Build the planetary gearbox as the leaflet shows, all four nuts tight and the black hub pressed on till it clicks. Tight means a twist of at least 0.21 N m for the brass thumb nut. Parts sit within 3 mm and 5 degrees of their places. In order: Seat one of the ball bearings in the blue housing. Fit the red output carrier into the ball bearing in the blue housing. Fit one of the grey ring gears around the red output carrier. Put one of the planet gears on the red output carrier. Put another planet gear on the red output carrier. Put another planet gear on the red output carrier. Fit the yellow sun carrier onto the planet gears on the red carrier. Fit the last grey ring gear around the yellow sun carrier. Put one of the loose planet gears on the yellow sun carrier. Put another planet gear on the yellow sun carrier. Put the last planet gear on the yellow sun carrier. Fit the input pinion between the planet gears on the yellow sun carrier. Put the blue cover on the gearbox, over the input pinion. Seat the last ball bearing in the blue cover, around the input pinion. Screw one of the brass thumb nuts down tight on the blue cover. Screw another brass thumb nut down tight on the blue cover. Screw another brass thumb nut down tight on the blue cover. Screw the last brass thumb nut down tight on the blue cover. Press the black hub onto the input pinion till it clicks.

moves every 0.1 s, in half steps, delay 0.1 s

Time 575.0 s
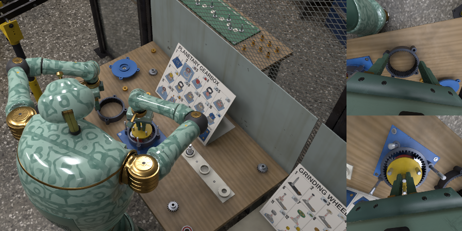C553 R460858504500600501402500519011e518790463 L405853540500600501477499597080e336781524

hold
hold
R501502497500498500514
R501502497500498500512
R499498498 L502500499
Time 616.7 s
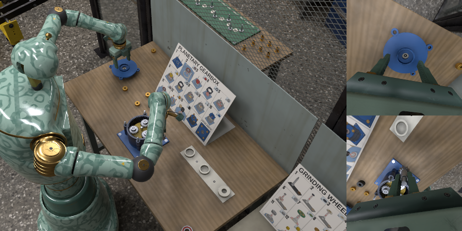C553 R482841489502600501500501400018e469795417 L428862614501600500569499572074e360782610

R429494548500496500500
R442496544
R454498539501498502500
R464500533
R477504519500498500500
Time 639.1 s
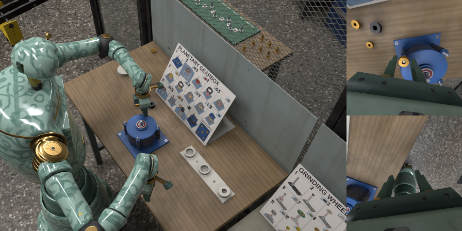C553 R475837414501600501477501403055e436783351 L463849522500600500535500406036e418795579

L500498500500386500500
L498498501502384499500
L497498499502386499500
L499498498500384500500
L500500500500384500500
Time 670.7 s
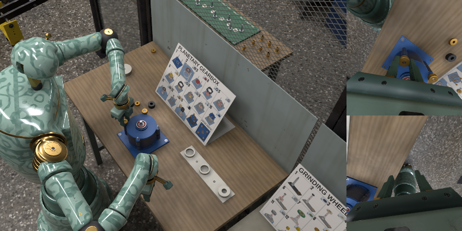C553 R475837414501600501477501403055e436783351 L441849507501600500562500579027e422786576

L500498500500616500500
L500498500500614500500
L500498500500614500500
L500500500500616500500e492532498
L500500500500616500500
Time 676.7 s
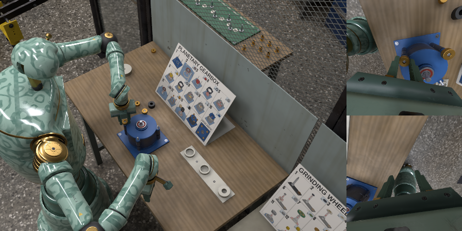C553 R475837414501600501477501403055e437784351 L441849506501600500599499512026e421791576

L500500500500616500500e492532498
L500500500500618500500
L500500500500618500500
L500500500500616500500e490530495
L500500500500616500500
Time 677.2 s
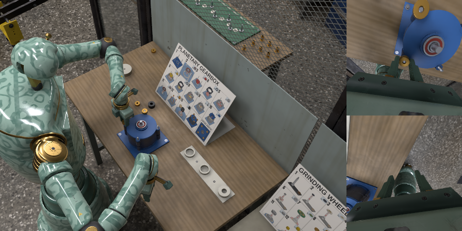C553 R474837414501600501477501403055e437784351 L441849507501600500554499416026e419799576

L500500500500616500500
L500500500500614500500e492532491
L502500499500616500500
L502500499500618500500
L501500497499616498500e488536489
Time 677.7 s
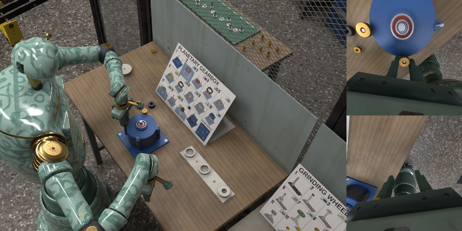C553 R475837414501600501477501403055e437784351 L441849507500600500447500415026e417807574

L501500497499614498500
L501500497500614500500e486536485
L499500498498606501500
L499500498498566501500
L499500498498524501500
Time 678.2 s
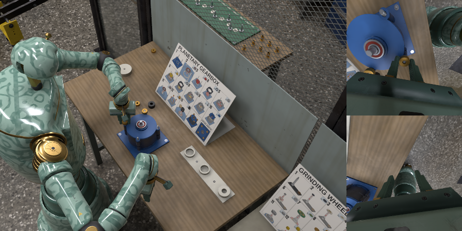C553 R475837414501600501477501403055e436783351 L441849507501600500400501507026e413816570

hold
hold
L499500498500500500515
L499500498500500500510
hold
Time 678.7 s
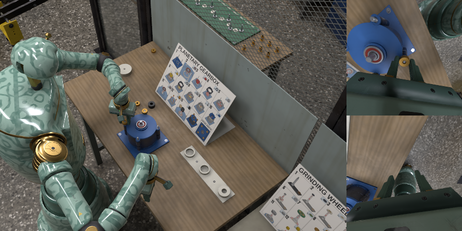C553 R475837414501600501477501403055e437783351 L441849507501600500402501517041e413816570

hold
L499498498500490500500
L499498498500450500500
L498500501500406500500e508478512
L499500503499388498500
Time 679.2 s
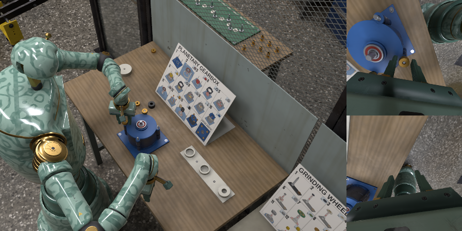C553 R475837414501600501477501403055e437783351 L441849506501600500400501500036e414815571

L500498500499386498500
L500498500500384500500e512468511
L500498500500384500500
L500498500500386500500
L498498501500384500500e508472509
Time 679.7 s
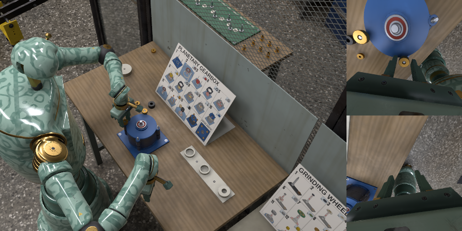C553 R475837414501600501477501403055e437784351 L441850507501600500454501411036e417806574

L498500501500384500500
L499500498500384500500
L500498500500384500500e508474505
L500498500500384500500
L498498501500384500500
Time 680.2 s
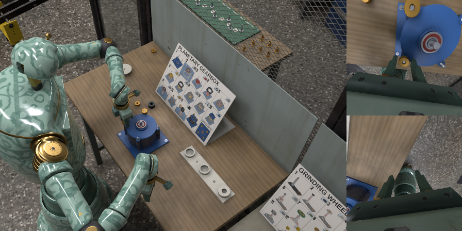C553 R475837414501600501477501403055e437784351 L441849507501600500560500420036e419798576

L500498500500384500500e507474503
L499498498499386498500
L500498500499384498500
L498500501500384500500
L498500501498386501500e504478500
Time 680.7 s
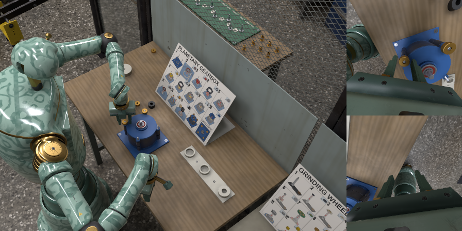C553 R475837414501600501477501403055e437784351 L441849507502600500598498520036e421790576

L500498500498386501500
L500498500500384500500
L499500498500384500500e505476497
L499500498498392501477
L498498501500434500500
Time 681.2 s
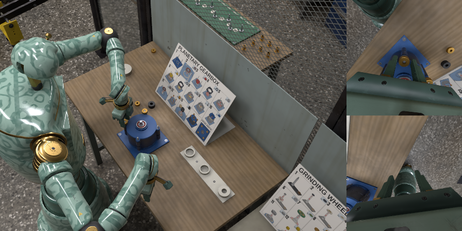C553 R475837414501600501477501403055e437784351 L441850506501600500526500597036e423783576

L497498499500478500500
hold
L497498499500508500500
L497498499500550500500
L497498499500594500500
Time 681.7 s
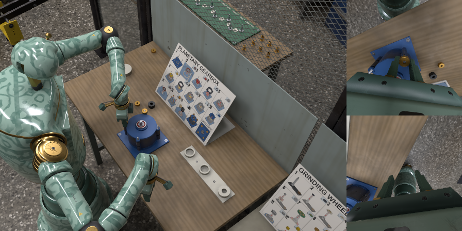C553 R475837414501600501477501403055e437783351 L441850507501600500498500600026e423781575

L497498499500612500500e493532504
L498498501500616500500
L498498501500618500500
L498498501500618500500
L498498501500616500500e493530500
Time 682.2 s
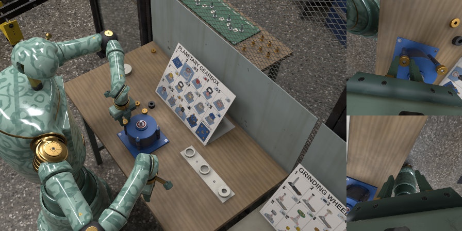C553 R475837414501600501477501403055e437784351 L441850506501600500585499553026e422788576

L498498501500616500500
L498498501500616500500
L500498500502614499500
L500498500502614499500e492530495
L500500500500616500500
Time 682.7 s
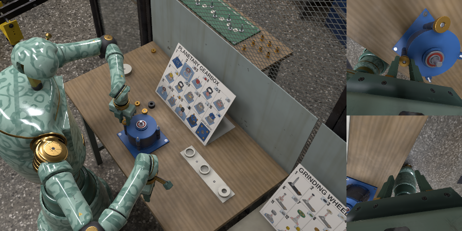C553 R475837414501600501477501403055e437784351 L441850506501600500585499448026e420795576

L500500500500618500500
L500500500500618500500
L500500500500618500500e491532494
L500500500500616500500
L500500500500616500500
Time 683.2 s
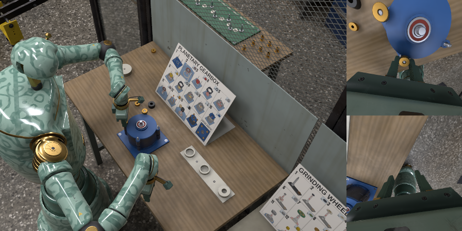C553 R475837414501600501477501403055e437784351 L441850507501600500490500401026e418803575

L500500500500618500500e488536489
L499500498500616500500
L499500498499618498500
L499500498498620501500e487536487
L499500498500610500500
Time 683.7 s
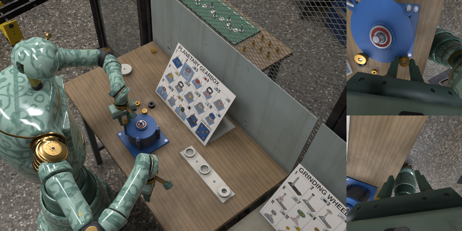C553 R475837414501600501477501403055e437783351 L441850507501600500407501464028e415812572

L499500498500570500500
hold
hold
hold
L498500501500502500500
L498500501500502500515
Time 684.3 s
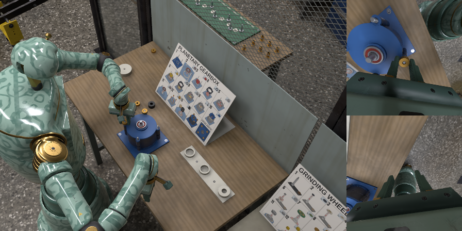C553 R475837414501600501477501403055e437784351 L441850506501600500401501516027e413816570

L498500501500502500509
hold
L500500500
L500498500
L500488500
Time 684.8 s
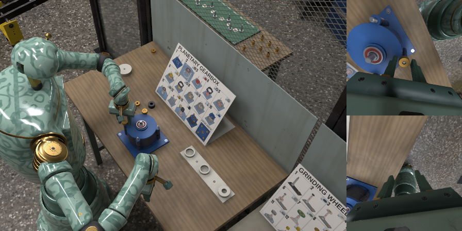C553 R475837414501600501477501403055e437784351 L441850507501600500401501517036e413816570

L500476500
L499470503500496500500
L500468504500492500508
L501476513500476500500
L503488524500460500500
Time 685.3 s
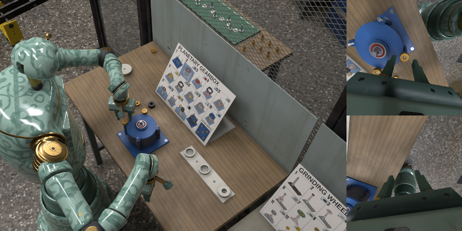C553 R475837414501600501477501403055e437784351 L442843507501600500401501511044e416810572

L505494530500452500500e489486524
L506498532500446500500
L508502538500434500500
L507508545500422500500
L507514548500420500500
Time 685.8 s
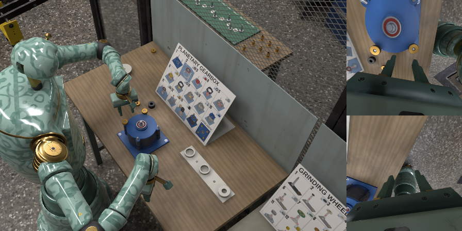C553 R475837414501600501477501403055e436784351 L443843517501600500409501458044e413805579

L508520550500416500500e468498532
L508526550500416500500e466504529
L508530550500416500500e467506526
L508532550500418500500
L508534550500418500500
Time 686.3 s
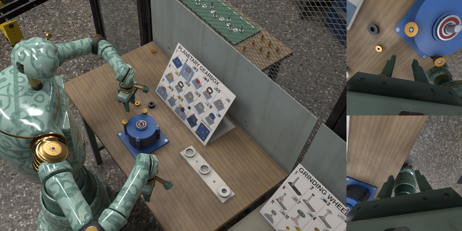C553 R474837414501600501477501403055e437784351 L446850530501600500468500405044e404804588

L508534550502416499500
L507532548502418499500
L508534550500416500500
L508534550500416500500
L507530545502422499500
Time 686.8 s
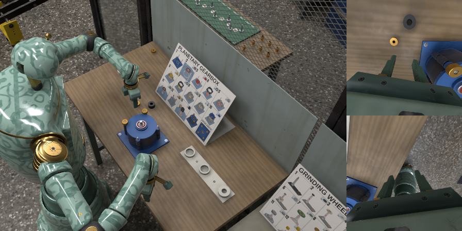C553 R475837414501600501477501403055e437784351 L449859544501600500547499412044e396805594

L506528543502428499500
L505524535500440500500
L506518527500452500500
L502512518500468500500
L500508512500482500500
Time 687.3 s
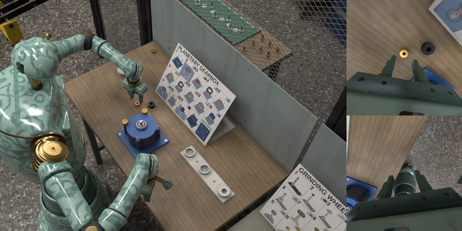C553 R475837414501600501477501403055e437784351 L450866554500600500588500453044e391806596

L500502504502492499500
hold
hold
hold
hold
L500508500
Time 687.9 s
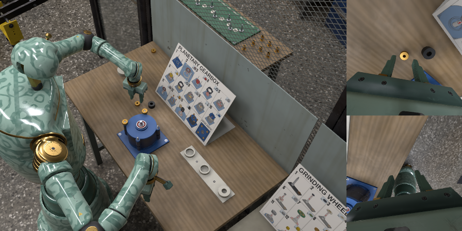C553 R475837414501600501477501403055e437784351 L451867555501600500591499458044e391806596

L500520500
L498530501497500499500
L498536501
L499530503
L500518500
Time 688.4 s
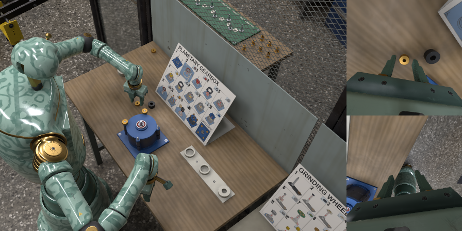C553 R474837414501600501477501403055e437784351 L451874555501600499591499458044e390809595

hold
hold
L498500501502500499470
hold
hold
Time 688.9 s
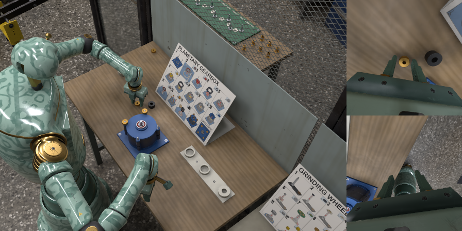C553 R475837414501600501477501403055e437784351 L451876555501600500591499458027e390810595

hold
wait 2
L499486498
L498474497500498500500
L497468488498486501500
L494464475498472501500e509492499
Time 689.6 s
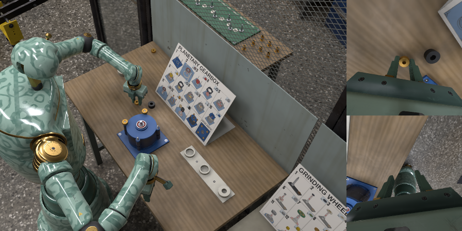C553 R475837414501600501477501403055e437784351 L450872555501600500592499460027e390809595

L490464466500464500500
L490462459500456500500
L489454445501438502500
L488448432499424503500
L490444425498418501500
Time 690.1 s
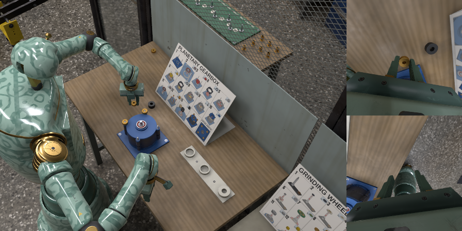C553 R475837414501600501477501403055e437784351 L448861543501600500600499506027e395805595

L492442424498414501500
L497442424498412501500
L499444425498412501500
L504450424499414503500
L508458424498414501500
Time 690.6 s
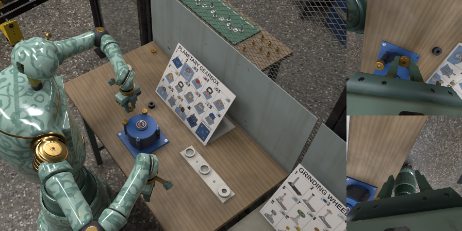C553 R475837414501600501477501403055e437784351 L446846522501600500564499577027e410793588

L511470424500412500500e556460446
L514482425498412501500e550470440
L518490427497414499500e544470439
L522494427499414498500e542472435
L524498430499416498500
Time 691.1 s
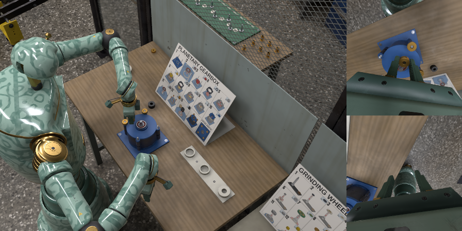C553 R475837414501600501477501403055e437783351 L450840501501600500486500599027e425782572

L525500434499420498500
L522498446497434499500
L519498459497450499500
L513498473499466498500
L508498483499478498500
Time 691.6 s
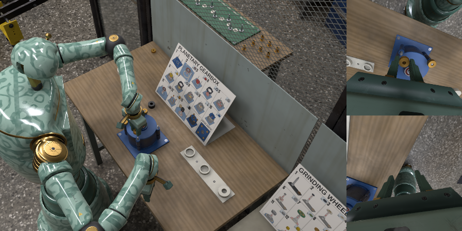C553 R475837414501600501477501403055e437784351 L456840486501600500430501572027e433776556

L505498492
hold
hold
L498500501
hold
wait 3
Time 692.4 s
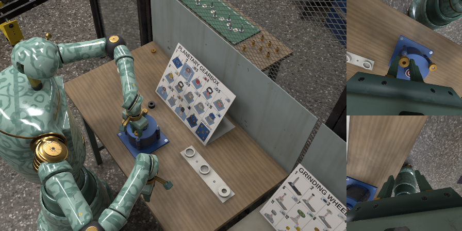C553 R475837414501600501477501403055e437784351 L457840485501600499426501567027e434775553

L497508499501500502500
L497518499502500503500
L497522499502500503500
L497524499
L499522498e499524498
